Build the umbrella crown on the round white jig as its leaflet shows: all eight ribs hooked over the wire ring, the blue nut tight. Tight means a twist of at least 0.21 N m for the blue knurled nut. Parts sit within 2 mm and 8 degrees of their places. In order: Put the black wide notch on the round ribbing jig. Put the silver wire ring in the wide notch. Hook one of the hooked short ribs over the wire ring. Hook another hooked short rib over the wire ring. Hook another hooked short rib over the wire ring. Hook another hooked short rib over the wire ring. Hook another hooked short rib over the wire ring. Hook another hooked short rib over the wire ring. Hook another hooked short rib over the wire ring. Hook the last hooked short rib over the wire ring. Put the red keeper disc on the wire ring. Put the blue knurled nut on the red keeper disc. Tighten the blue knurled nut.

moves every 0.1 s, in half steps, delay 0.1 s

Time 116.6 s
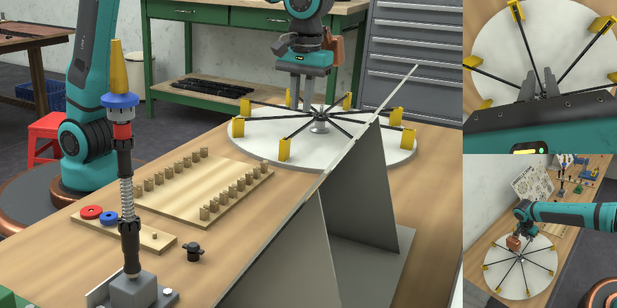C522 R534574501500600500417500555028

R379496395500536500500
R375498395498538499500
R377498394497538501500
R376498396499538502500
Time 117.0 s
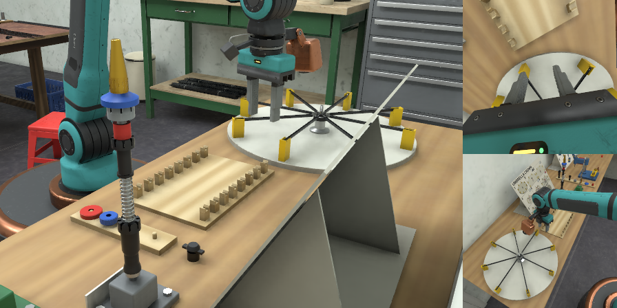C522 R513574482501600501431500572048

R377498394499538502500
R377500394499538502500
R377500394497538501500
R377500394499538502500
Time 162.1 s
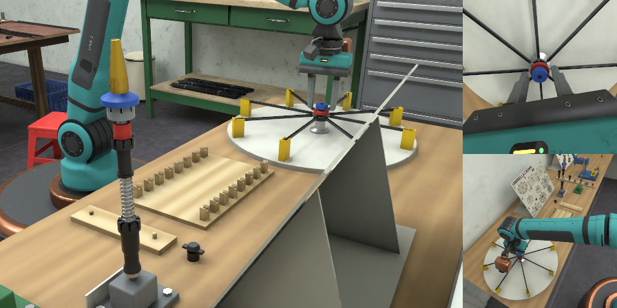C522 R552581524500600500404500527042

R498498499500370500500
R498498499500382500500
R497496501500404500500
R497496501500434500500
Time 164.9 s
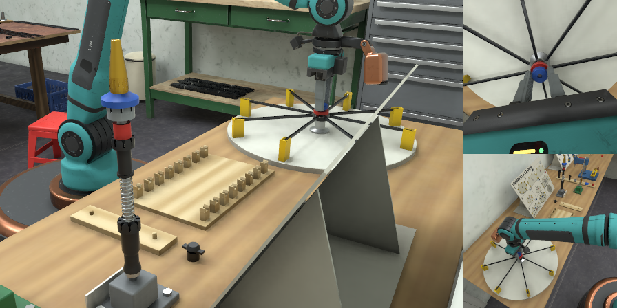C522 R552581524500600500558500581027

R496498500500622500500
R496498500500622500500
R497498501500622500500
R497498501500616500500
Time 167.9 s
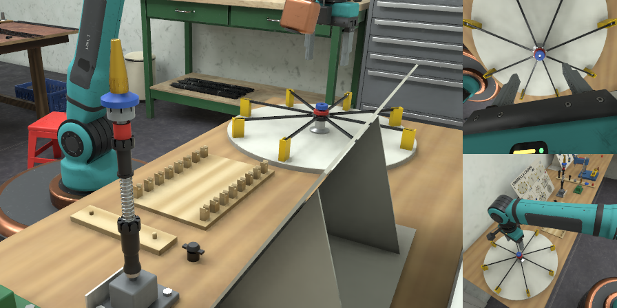C522 R552553524500600500577500436080

hold
hold
hold
hold
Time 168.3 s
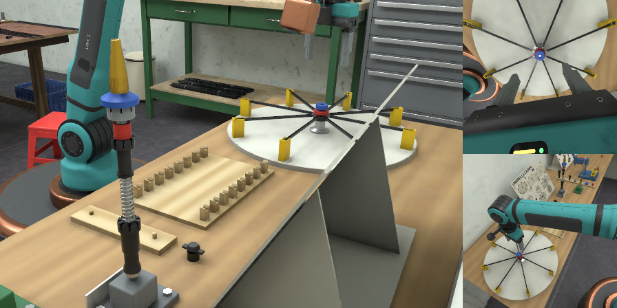C522 R552553524500600500577500436080

hold
hold
hold
hold
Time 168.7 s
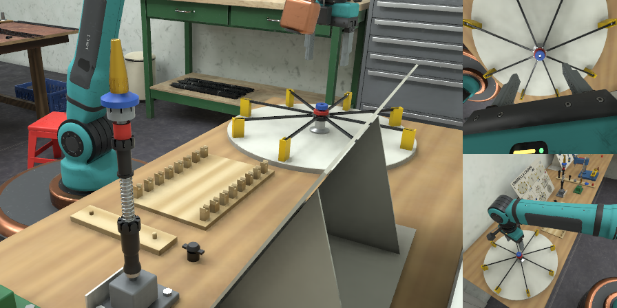C522 R552553524500600500577500436080

done
